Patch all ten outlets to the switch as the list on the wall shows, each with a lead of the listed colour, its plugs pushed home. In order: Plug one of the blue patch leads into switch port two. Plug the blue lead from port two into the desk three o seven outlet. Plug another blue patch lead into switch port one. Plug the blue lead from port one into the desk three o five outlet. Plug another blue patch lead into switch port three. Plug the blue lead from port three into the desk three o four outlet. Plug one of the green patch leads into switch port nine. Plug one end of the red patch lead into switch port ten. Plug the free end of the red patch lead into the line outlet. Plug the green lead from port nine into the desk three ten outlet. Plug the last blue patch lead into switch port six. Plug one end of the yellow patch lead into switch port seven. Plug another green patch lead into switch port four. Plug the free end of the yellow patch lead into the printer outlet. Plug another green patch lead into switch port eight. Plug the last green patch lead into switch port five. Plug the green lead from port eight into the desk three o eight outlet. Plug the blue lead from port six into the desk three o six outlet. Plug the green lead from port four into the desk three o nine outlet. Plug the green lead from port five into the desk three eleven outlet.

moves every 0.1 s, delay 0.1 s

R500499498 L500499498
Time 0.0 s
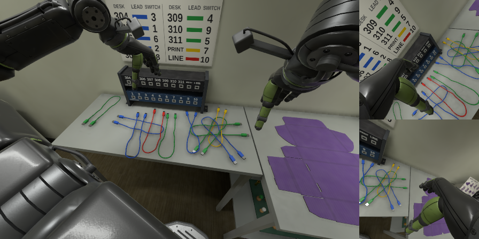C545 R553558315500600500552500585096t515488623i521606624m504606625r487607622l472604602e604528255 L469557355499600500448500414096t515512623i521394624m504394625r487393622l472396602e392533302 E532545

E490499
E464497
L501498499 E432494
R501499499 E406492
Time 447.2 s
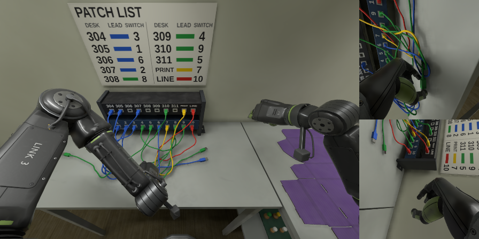C542 R575587347532571563411500545015t515526624i515568625m506543575r490540566l479539560e616598261 L459635308433573510471486405016t515475624i515431625m507457570r490460562l478461556e430551309 E500542

L499497499m499500505r500500502
L500494499r500500502
L501488499r500500502l500500502
L502480499r500500502
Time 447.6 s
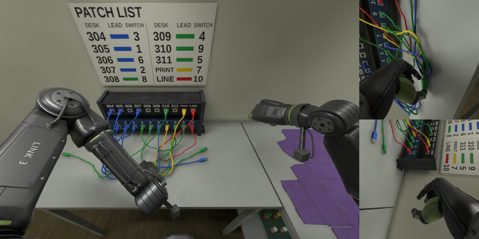C542 R575587347532571563411500545015t515526624i515568625m506543575r490540566l479539560e616598261 L460632308433574510471486405016t515475624i515431625m506457573r490460564l479461558e429549309 E500542

L502481498r500500502
Ll500500501
L500498499
hold
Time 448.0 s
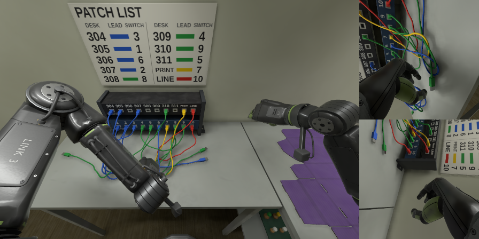C542 R575587347532571563411500545015t515526624i515568625m506543575r490540566l479539560e616598261 L461627308433574510471486405016t515475624i515431625m506457574r490460566l478461559e429546308 E500542

L499499499
R489499498500503500500 L497490501501501500500
R472499497500509500500 L493474505502503500500
R458499497500513500500 L482467510502504500500e471466486
R450500496500513500500 L468471516502505499500e454466476
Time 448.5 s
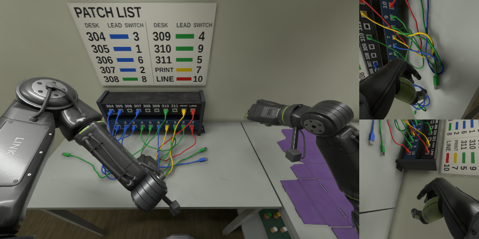C542 R567588346537571560415500553015t515526624i515568625m506543575r490540566l479539560e610600269 L458620310433573513468488406016t515475624i515431625m506457574r490460566l478461559e421537305 E500542

R448500496500513499500 L460476520502506499500e441475467
R448500496500513499500 L458478520502506500500e432493460
R449500496500513500500 L459478520502506500500e429511452
R450501496500513500500 L460478521503506500500e431522445
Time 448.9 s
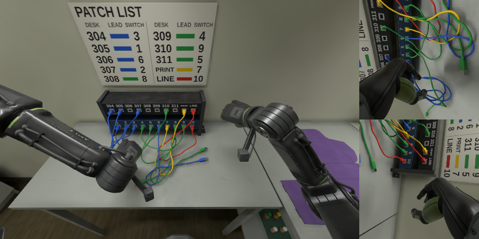C542 R546589344549571551427500569015t515526624i515568625m506543575r490540566l479539560e590602287 L441610318435573521460491409016t515475624i515431625m506457574r490460566l478461559e393533287 E500542

R455501496501512500500 L464480519503505500500e447525448
R464500497501509500500e468488523 L471484514502504500500e463522457
R471500498500507500500e497458528 L477486512502503500500e474518464
R476502498500507500500e509438530 L479487512502503500500e481513468
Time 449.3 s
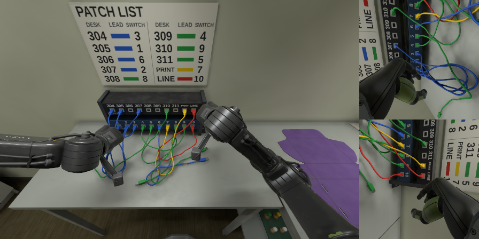C542 R528589343556570543439500579015t515526624i515568625m506543575r490540566l479539560e577593300 L427602326437573527454494411016t515475624i515431625m506457574r490460566l478461559e376542266 E500542

R480512499500507501500e500453521 L472485515502504500500
R480523500499507501500e488476513 L463482519503505500500
R486528500499505501500e490495505 L458481521503506500500
R496529501500503501500e499508497 L458480522503506500500
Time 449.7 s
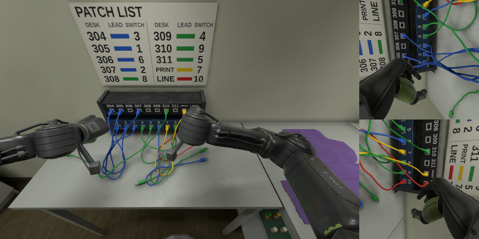C542 R518598342561570536449500586015t515526624i515568625m506543575r490540566l479539560e574580306 L409594335440572535447497415016t515475624i515431625m506457574r490460566l478461559e369548249 E500542

R504530502 L461481521503506500500
R507530502 L464483520503506500500
R507530502500500500500 L476488513502505500500
R506529502 L491494503501502500500
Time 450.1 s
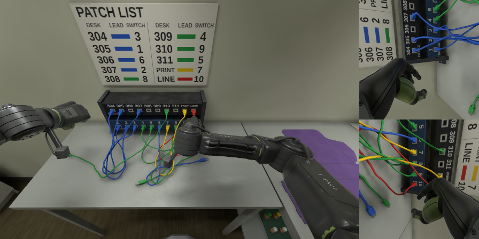C542 R519610343562571535450500587015t515526624i515568625m506543575r490540566l479539560e577587303 L394588343443571541441500419016t515475624i515431625m506457574r490460566l478461559e367552240 E500542

R506529501500501500500 L499498499
R506529501
R506529502
R506528502e505509494
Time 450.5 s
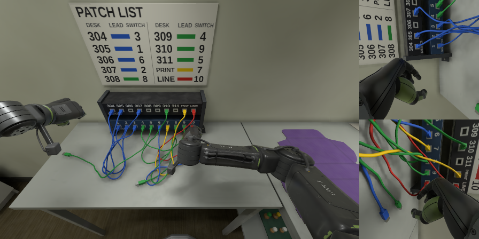C542 R522624345562570534451500587015t515526624i515568625m506543575r490540566l479539560e580593299 L393588343443571542440500420016t515475624i515431625m506457574r490460566l478461559e367552240 E500542

R504519501
R502506500
R501500499
hold
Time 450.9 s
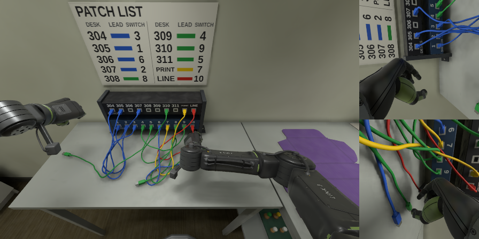C542 R523630345562570535451500587015t515526624i515568625m506543575r490540566l479539560e581594298 L393588343443571542440500420016t515475624i515431625m506457574r490460566l478461559e367552240 E500542

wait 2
L502499499
L503498499
L503498499
hold
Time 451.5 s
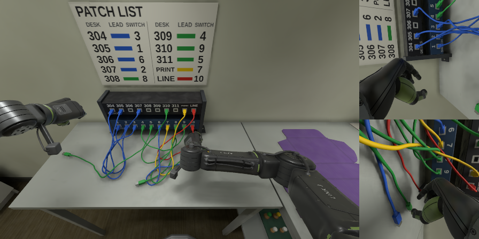C542 R523630345562571534451500587015t515526624i515568625m506543575r490540566l479539560e581594298 L394587343443571542440500420016t515475624i515431625m506457574r490460566l478461559e367552240 E500542

Ri500499501
hold
R502501499
R506505499500501501500
R509510499500502501500
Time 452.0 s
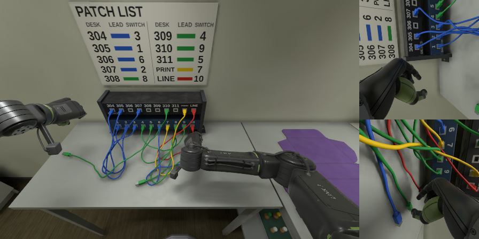C542 R524632345562571534452500588014t515526624i515567626m506543575r490540566l479539560e582594298 L394587343443571542440500420016t515475624i515431625m506457574r490460566l478461559e367552240 E500542

R508512500i500500499
R505510500
R502505499i500501499
R501501499
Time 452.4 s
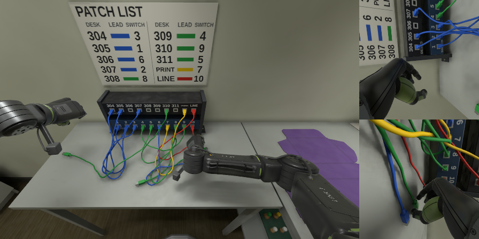C542 R526636345562571533453500588014t515526624i515567625m506543575r490540566l479539560e583596296 L394587343443571542440500420016t515475624i515431625m506457574r490460566l478461559e367552240 E500542

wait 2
Rt500504500i500497500
hold
Rt500504500i500497500
Rt500504500i500496500
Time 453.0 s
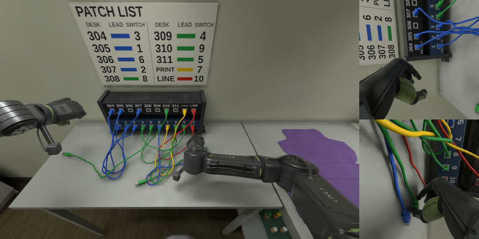C542 R526636345562571533453500588010t515529624i515565625m506543575r490540566l479539560e583596296 L394587343443571542440500420016t515475624i515431625m506457574r490460566l478461559e367552240 E500542

hold
Rt500503500i500496500
Rt500504500i500496500
Ri500496500
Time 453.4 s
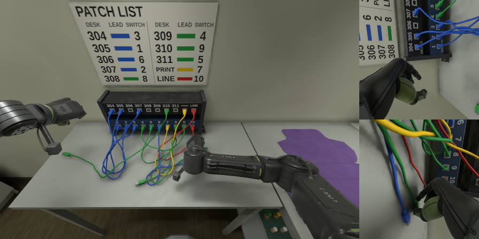C542 R526636345562571533453500588004t515533624i516561625m506543575r490540566l479539560e583596296 L394587343443571542440500420016t515475624i515431625m506457574r490460566l478461559e367552240 E500542

Rt499504500i500496500
Rt500505498i501494498m500500499
Rt501513496i502487496m500500497r500500497l500500498
Rt502520493i503480493l501500497
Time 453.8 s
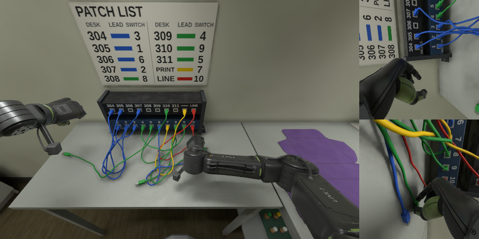C542 R526636345562571533453500588002t515534624i516559625m506543574r490540565l479539559e583596296 L394587343443571542440500420016t515475624i515431625m506457574r490460566l478461559e367552240 E500542

Rm500500497
Ri503482493m500500497r500500497l501501497
Rm500500497
Rt502520493i504481492m500500497r500500497l500500498
Rm500500497r500501497l500500498
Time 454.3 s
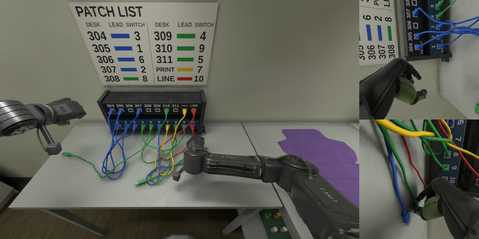C542 R526636345562571533453500588001t515535624i516558625m506544569r490540561l479540555e583596296 L394587343443571542440500420016t515475624i515431625m506457574r490460566l478461559e367552240 E500542

R501493498
R501475494m500500497r500501497l500501498
R501456492500499500500e503482509
R501449491m500500497r500501498l500501498e502478511
